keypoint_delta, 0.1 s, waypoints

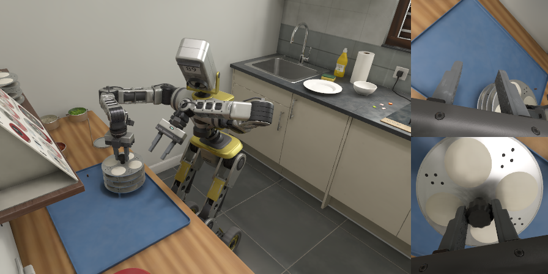R -336 774 1076, 0 100 0, 99 0 -16, 33. L -162 660 956, -52 67 -52, -84 -31 44, 46. Base. Camera 931, 2 52 85, 100 -3 0

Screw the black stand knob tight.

R500502500524500524476500476 L500501500500500501500499500 B500500500
